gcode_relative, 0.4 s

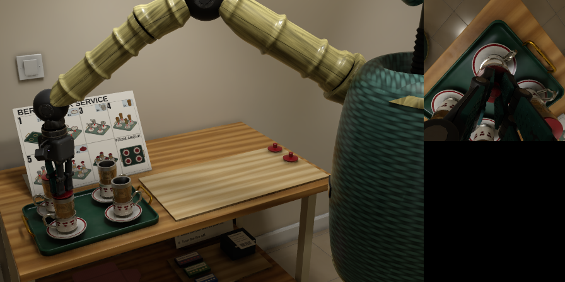R 905 -94 165, 1 0 -100, 94 -35 1, 12. Base. Camera 269 997 809, 18 -90 -39, -98 -19 0

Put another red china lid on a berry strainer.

G91 G1 X-0.4 Y-0.1 Z-4.2 A0.0 B0.0 C0.0 S7.7
